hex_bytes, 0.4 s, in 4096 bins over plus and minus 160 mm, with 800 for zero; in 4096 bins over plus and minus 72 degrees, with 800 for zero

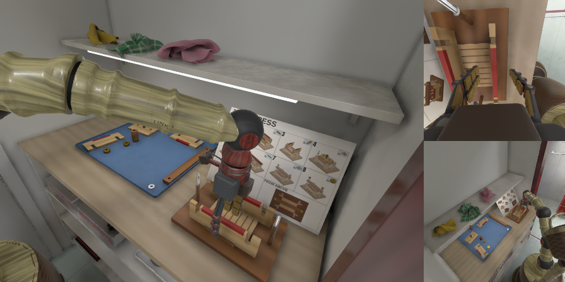R 62 461 351, -3 100 2, -55 0 -83, 78. Base. Camera 554, 3 52 85, 100 -6 0

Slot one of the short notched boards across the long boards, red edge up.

7DE7FE6E980E7CC7E268D800800800
